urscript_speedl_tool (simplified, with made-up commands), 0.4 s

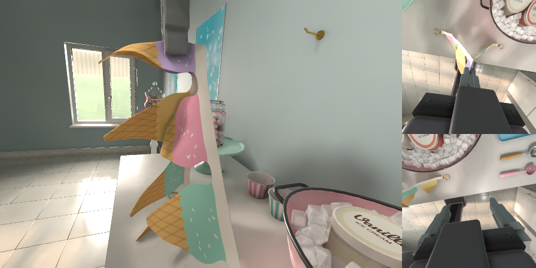R 94 -14 -86, 0 100 0, 35 0 -94, 94. L -37 -49 252, 5 100 0, 35 -2 -94, 3. Camera 314, 2 25 97, 100 -7 0

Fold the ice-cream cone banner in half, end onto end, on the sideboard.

right: speedl(in_tool([0.000, 0.000, 0.000, 0.00, 0.00, 0.00]), a=5)
right: rq_move(0)
left: speedl(in_tool([0.002, 0.015, -0.056, -0.04, 0.08, 0.00]), a=5)
left: rq_move(246)
